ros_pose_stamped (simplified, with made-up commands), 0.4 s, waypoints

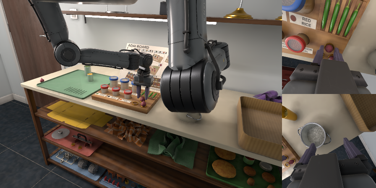R 315 -337 958, 32 -13 -94, -39 -92 0, 94. L 376 -20 858, 0 0 -100, 11 -99 0, 36. Base. Camera -416 -372 1289, 82 38 -43, 43 -90 3
right_pose: {position: {x: 0.3153, y: -0.3373, z: 0.9582}, orientation: {x: 0.965, y: -0.196, z: 0.170, w: 0.033}}
right_gripper: {position: 0.0940}
left_pose: {position: {x: 0.3757, y: -0.0205, z: 0.8585}, orientation: {x: 0.999, y: 0.053, z: 0.001, w: 0.000}}
left_gripper: {position: 0.0357}
base: {forward: 0.0000, left: 0.0000, turn_left: 0.000}

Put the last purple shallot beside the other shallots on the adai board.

right_pose: {position: {x: 0.3156, y: -0.3376, z: 0.9578}, orientation: {x: 0.965, y: -0.196, z: 0.170, w: 0.033}}
left_pose: {position: {x: 0.3684, y: 0.0528, z: 0.8997}, orientation: {x: 0.991, y: 0.130, z: 0.001, w: 0.001}}
left_gripper: {position: 0.0417}
base: {forward: 0.0000, left: -0.0003, turn_left: 0.000}
